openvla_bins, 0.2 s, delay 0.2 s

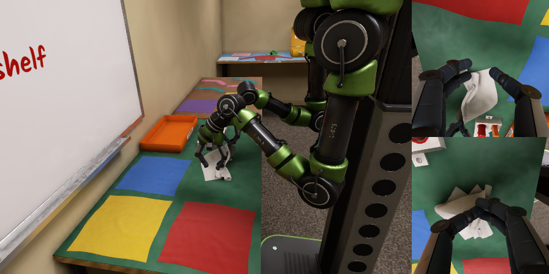R 105 22 1092, 6 89 46, 97 6 -24, 0, tips 0 -3 140, 12 1 143, -12 3 144. L 23 97 897, 5 89 46, -98 -3 18, 27, tips 0 23 145, 12 -21 146, -12 -21 147. Base. Camera 614, -6 -89 -46

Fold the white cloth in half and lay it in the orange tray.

138 137 132 128 128 128 0 128 128 128 128 128 128 128 128 128 127 130 130 128 128 128 69 128 129 128 128 127 128 128 127 128 128 128 128
